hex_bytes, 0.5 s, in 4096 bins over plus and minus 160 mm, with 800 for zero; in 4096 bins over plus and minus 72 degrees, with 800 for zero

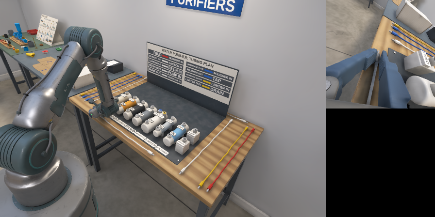R -401 712 978, -58 52 63, 63 -20 75, 11. Base. Camera 727, 2 57 82, 100 -4 0

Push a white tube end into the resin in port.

A4E7E66518997C182FFFF800800800
